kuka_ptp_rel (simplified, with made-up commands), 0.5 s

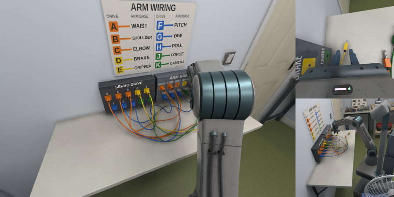R joints -21 20 -29 92 -16 44 66, 645 -98 63, 40 -39 -83, -84 -52 -16, 29. Torso joints 356. Base. Head 6 36. Camera 11 160 464, 81 9 -58, 11 -99 0

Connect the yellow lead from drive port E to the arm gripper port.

PTP_REL {A1 1.51, A2 1.99, A3 0.17, A4 -0.76, A5 1.24, A6 -0.85, A7 -0.05}
